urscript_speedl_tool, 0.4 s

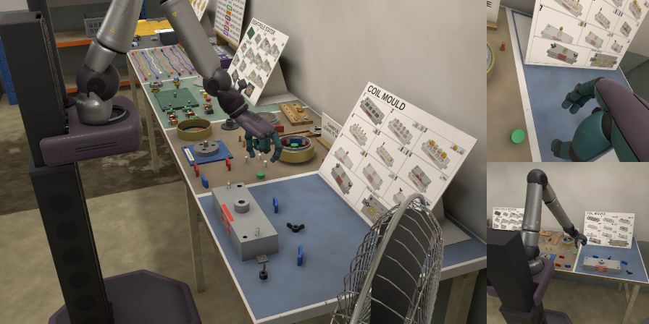R 31 606 1204, 3 100 2, 92 -2 -38, 47, tips 15 16 124, 23 78 126, 6 78 126, -10 40 66, -22 40 59. Base. Camera 706, -2 46 89, 100 4 0

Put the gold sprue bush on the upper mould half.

speedl(in_tool([0.270, -0.018, 0.006, 0.02, -0.02, -0.36]), a=5)
rq_move(129)
set_thumb([0.000, 0.000, 0.000])
set_index([0.000, 0.000, 0.000])
set_middle([0.000, 0.000, 0.000])
set_ring([0.000, 0.000, 0.000])
set_little([0.000, 0.000, 0.000])
set_base([0.000, 0.000, 0.000])
